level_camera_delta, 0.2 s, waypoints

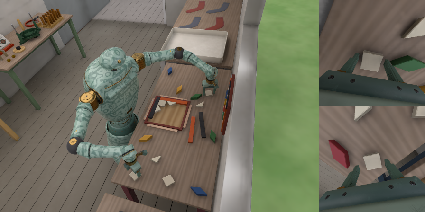R -252 1184 576, -1 100 0, 65 0 -76, 72. L 281 1219 1218, 0 100 0, -99 0 -13, 73. Base. Camera 1242, -7 74 67, 100 9 0

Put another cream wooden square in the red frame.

R500500500 L500500500500500500475 B500500500
